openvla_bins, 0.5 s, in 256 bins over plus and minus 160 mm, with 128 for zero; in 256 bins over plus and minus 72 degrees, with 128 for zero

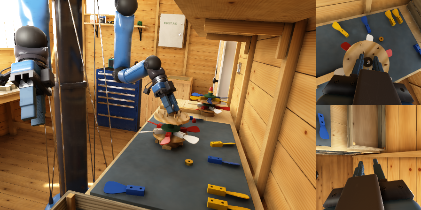R -279 27 469, 25 89 -38, 3 -40 -92, 30. L 64 19 885, 39 90 -18, -68 15 -72, 29. Base. Camera 432, 8 -96 -27

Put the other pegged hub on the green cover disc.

128 128 128 128 128 128 81 127 144 133 128 128 128 120 128 128 128
